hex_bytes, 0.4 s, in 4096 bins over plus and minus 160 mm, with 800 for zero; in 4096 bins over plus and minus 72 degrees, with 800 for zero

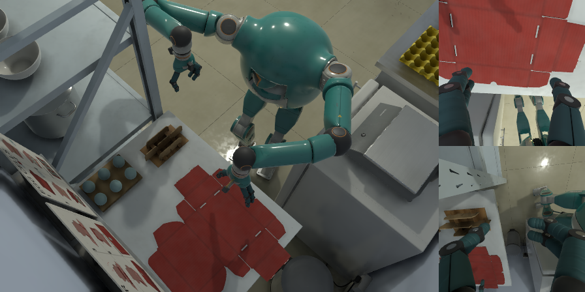R -89 1200 884, 3 100 -7, 72 3 70, 62, tips 0 -47 145, 12 32 134, -12 32 134. L 99 1264 469, -6 100 -5, -74 -1 68, 126, tips 0 75 145, 12 -74 147, -12 -74 147. Base. Camera 1376, 3 89 45, 100 -4 0

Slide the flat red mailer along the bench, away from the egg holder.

52484284B8107E1568BA58008B47468007977F98007977F99F054E92680382385D000800800800800800800800800800800800800
